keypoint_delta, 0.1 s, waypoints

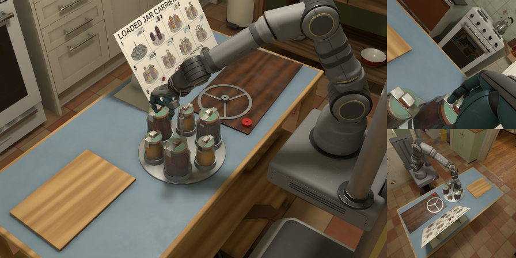R -85 861 973, 0 100 0, -80 0 60, 23, tips 13 14 104, 13 64 105, 6 36 62. Base. Camera 1816, 0 69 73, 100 0 0

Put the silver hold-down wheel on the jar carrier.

R519495572503499497497499504t500499500i500500500m500500500 B500499500
